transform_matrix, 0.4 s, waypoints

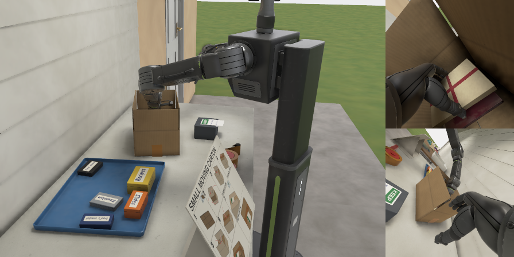R 559 -233 245, 14 35 -93, -11 94 33, 70, tips 13 -2 104, 17 80 105, 4 81 105, -10 82 102, -23 82 89. L 580 20 83, -1 -1 -100, -68 74 0, 81, tips 13 7 104, 18 -86 105, 4 -90 101, -11 -89 102, -24 -87 86. Base. Camera -515 1209 746, 55 -74 -40, -80 -60 1
right matrix: -0.984 -0.109 0.141 0.559 -0.054 0.936 0.347 -0.233 -0.170 0.334 -0.927 0.245; gripper: 0.070; thumb: 0.013 -0.002 0.104; index: 0.017 0.080 0.105; middle: 0.004 0.081 0.105; ring: -0.010 0.082 0.102; little: -0.023 0.082 0.089
left matrix: -0.737 -0.676 -0.011 0.580 -0.676 0.737 -0.014 0.020 0.018 -0.002 -1.000 0.083; gripper: 0.081; thumb: 0.013 0.007 0.104; index: 0.018 -0.086 0.105; middle: 0.004 -0.090 0.101; ring: -0.011 -0.089 0.102; little: -0.024 -0.087 0.086
base: 0.000 0.000 0.000

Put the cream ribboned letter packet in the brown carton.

right matrix: -0.984 -0.110 0.141 0.558 -0.054 0.936 0.348 -0.232 -0.170 0.335 -0.927 0.246; thumb: 0.012 -0.002 0.104; middle: 0.004 0.080 0.105; ring: -0.011 0.082 0.102
left matrix: -0.734 -0.679 -0.005 0.580 -0.679 0.734 -0.013 0.022 0.013 -0.006 -1.000 0.053; gripper: 0.067; thumb: 0.015 -0.025 0.105; index: 0.017 -0.056 0.107; ring: -0.011 -0.083 0.103; little: -0.023 -0.086 0.086
